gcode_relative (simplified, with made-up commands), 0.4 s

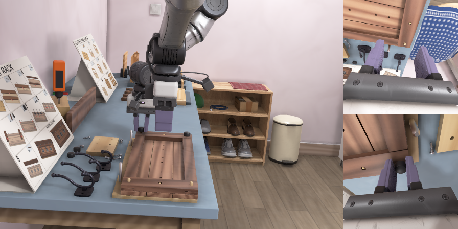R -16 -72 57, 0 0 -100, 100 0 0, 21. L -90 289 179, 0 0 -100, 0 100 0, 56. Base. Camera -96 1296 462, -1 -97 -25, -100 0 6

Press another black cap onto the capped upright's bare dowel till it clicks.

T1 G91 G1 X0.0 Y-0.3 Z-11.0 A0.0 B0.0 C0.0 S0.0
